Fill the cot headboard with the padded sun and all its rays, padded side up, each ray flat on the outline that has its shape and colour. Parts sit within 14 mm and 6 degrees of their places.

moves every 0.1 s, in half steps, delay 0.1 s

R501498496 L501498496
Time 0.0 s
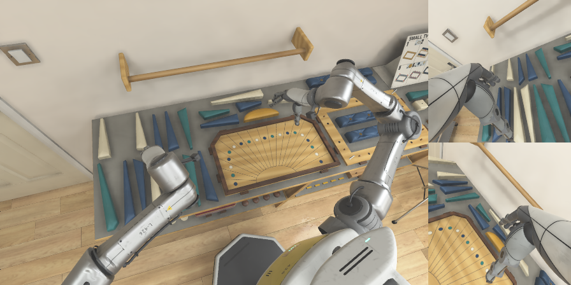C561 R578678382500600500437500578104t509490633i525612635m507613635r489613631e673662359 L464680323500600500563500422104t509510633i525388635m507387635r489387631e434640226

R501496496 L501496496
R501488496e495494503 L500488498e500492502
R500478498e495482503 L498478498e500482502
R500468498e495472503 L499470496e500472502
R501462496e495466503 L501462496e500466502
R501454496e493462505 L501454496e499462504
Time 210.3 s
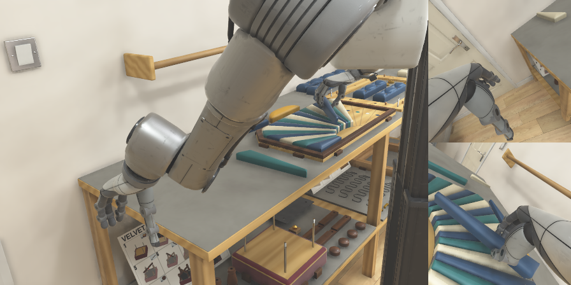C522 R608627641469595505405469496028t515529634i525573635m507572635r489573631e676544574 L454610412500600500578500437104t509510633i525388635m506387635r489387631e518508341

R603502569500514503500t499517495e482514526
R588502559500512503500t499517495e480510532
R573502550500510503500t499517495e477508533
R554502535500508500500t499517495e482504529
R535502523t499517495m499492497
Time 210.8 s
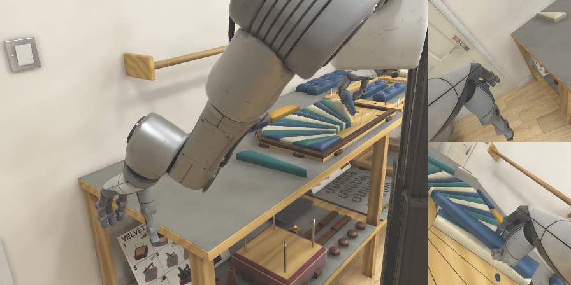C522 R633627658464593509407464507028t515529634i525573635m507572635r489573631e671547580 L454610412500600500578500437104t509510633i525388635m506387635r489387631e518508341

R517502511500502497500t499517495
Rt499517495
Rt499517495
Rt499517495
Rt499517495
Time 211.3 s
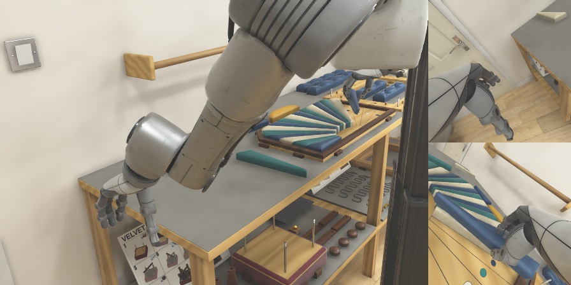C522 R638627661465593510407464509028t515529634i525573635m506572635r489573631e669547583 L454610412500600500578500437104t509510633i525388635m506387635r489387631e518508341

Rt499517495
Rt499517495
R498500499t499517495
Rt499517495
Rt498517495
R501498498t498517495
Rt498517495
R501506498502500501500t498517495
R503518500504498501500t498517495
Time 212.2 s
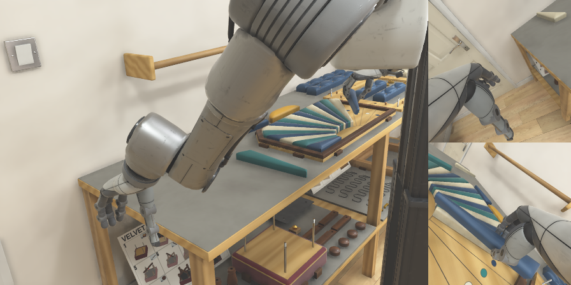C522 R638627661466593510407465509028t515529634i525573635m506572635r489573631e669547583 L454610412500600500578500437104t509510633i525388635m506387635r489387631e518508341

R503528500506496499500t498517495
R502534501t498517495
R500534503t498517495
R498530503t498517495
R498520503t499508498i499496499m500496499
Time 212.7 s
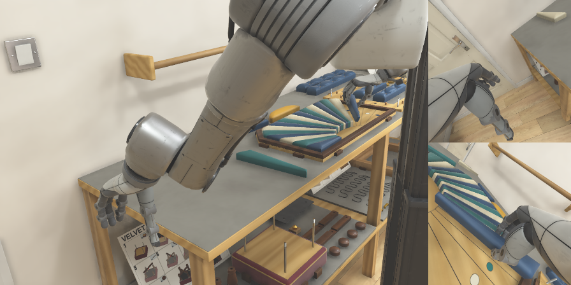C522 R638635661465593512407464506028t515529634i525573635m506572635r489573631e664552586 L454610412500600500578500437104t509510633i525388635m506387635r489387631e518508341

R500512503t500500501i500499500m500499500r500500501
Rt500499500i500501500m500501500r500501500
hold
R501496498500500503500t500500499i500502500m500501500r500502499
R501496498502500507500i500502500m500501500r500502500
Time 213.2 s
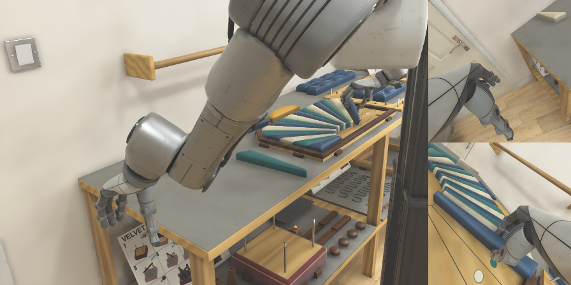C522 R638638662465593512407464506031t515526634i525574635m506573635r489574631e661554588 L454610412500600500578500437104t509510633i525388635m506387635r489387631e518508341

R503496500501502511500t499496500i500505500m500506500r500506500
R503496500500502516500
R500494503500502516500
R499496504500502513500
R498498503501502508500t500499500i500501500
